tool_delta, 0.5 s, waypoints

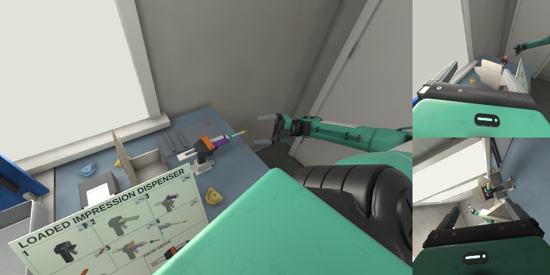R 219 540 548, -100 3 -7, 4 98 -18, 110. L -476 264 174, 50 17 85, 83 17 -53, 110. Base. Head -40 47. Camera 698, 0 73 69, 100 0 0

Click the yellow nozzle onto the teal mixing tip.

R483474491500500500501 L500500500500500500500
